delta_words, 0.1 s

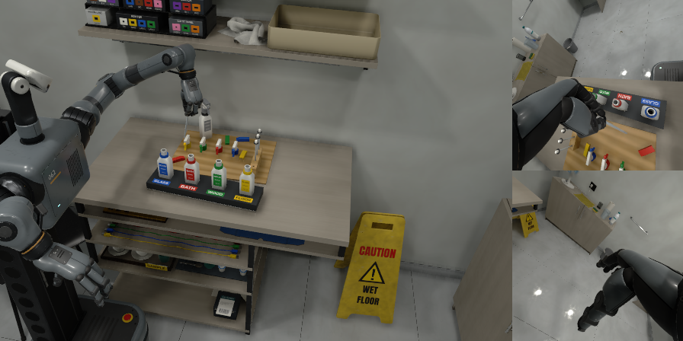R -367 841 646, 0 100 0, 99 0 -16, 96, tips 17 -13 122, 29 106 123, 6 107 125, -18 107 121. L -235 882 1523, -17 95 26, -53 -32 79, 2, tips 17 -35 123, 24 -53 125, 6 -54 125, -14 -43 56. Base. Camera 2051, 2 61 79, 100 -4 0

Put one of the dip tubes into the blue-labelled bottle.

R right 0 L left 10 down 1 near 10 tipaway 0 close 2t501487496i500506498m500507497r500500500 B500500500
